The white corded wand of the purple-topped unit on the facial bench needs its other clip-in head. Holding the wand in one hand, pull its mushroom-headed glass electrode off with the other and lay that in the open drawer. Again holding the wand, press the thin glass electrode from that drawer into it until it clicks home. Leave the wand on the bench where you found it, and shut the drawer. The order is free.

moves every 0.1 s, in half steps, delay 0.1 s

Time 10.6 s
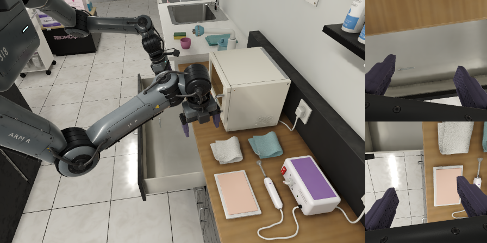C543 R510640392508599515595488527094e430606342 L477660493528596499482505402094e384589505

hold
B501500504
B502498515
B504497530
B505495543
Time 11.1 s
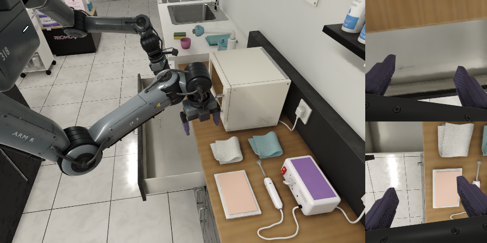C543 R510640398507599515594488532094e433606344 L473660497528596501487505401094e379589504

B507494554
B508494563
B509493569
B510493571
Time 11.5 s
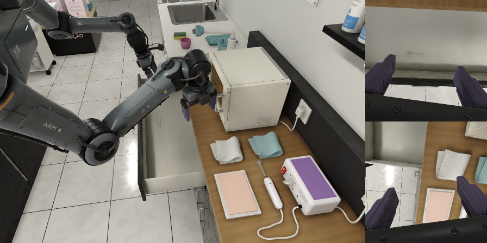C543 R508640420504599517587488549094e443606353 L453660511528596506506505400094e360589500

B510493569
B508493565
B507494557
B506495547
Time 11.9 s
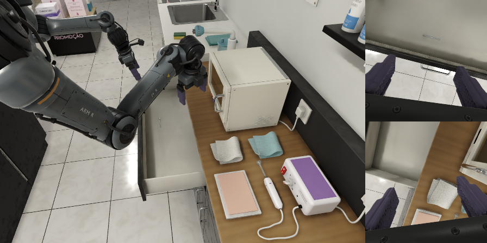C543 R502640443501599517575488565094e451606364 L430660520526596511526504403094e340588492

B505497535
B503498520
hold
hold
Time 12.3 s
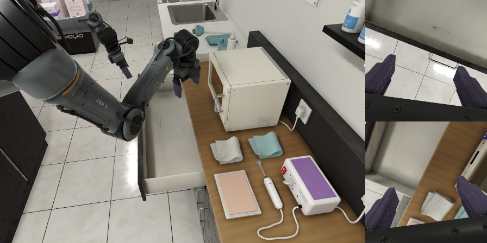C543 R499639451500599517570488570094e454606369 L421660523525596513533505406094e334589488

hold
hold
hold
R507498493499490491495
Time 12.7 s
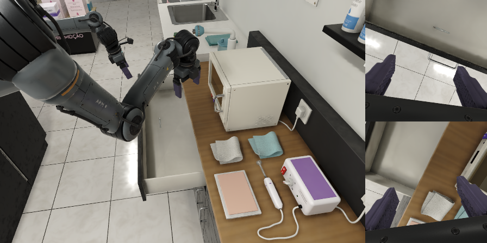C543 R499639451500599517570488570094e454606369 L421660523525596513532505405094e334589488

R516498484498478479485
R526496475497464468500
R533494470498454458478
R539492466496448452500
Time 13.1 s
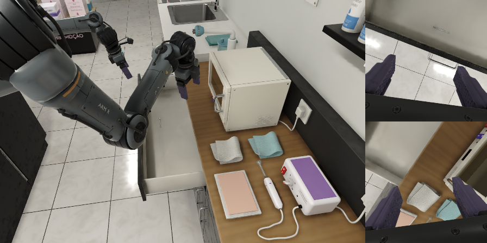C543 R503638447515597517551477583074e457608362 L421660523525596513532505406094e334589488

R541490465492444450500
R539490466489442449500
R538490464488442450500
R538488464483444451500
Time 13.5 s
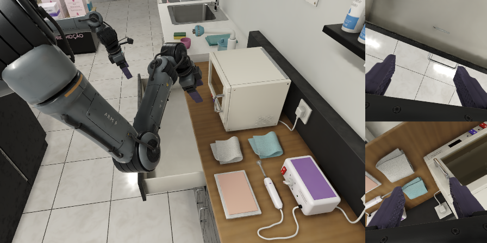C543 R513636438546585525493476597072e470608338 L421660523525596513532505406094e334589488

R538486467482444452497
R538486467480444450500
R533488467479444451497
R535486466476446451500
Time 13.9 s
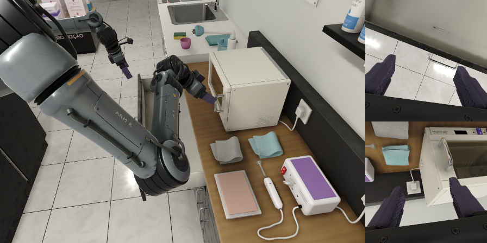C543 R521633430563569536448503585072e490594320 L421660523525596513532505406094e334589488

R533486467474448452500 L502498499
R536488463472450452500 L510494486498496497500
R533492463469450451500 L522488468497492492500
R533490463469450451500 L537480448497488488500
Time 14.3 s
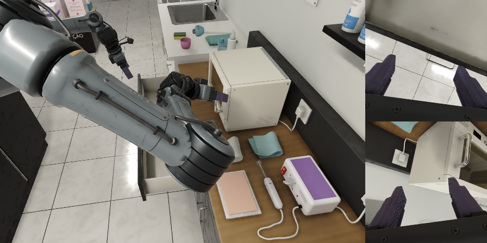C543 R528630422569553549428543554069e505573312 L424659519527595513535502406094e334589487

R531490464469450451500 L550474432494484485500
R531490464466450451500 L558470422490480482500e512532468
R531490464466452451500 L562468417489480481500e516536463
R533488463466452451500 L562466414488480479500e516534463
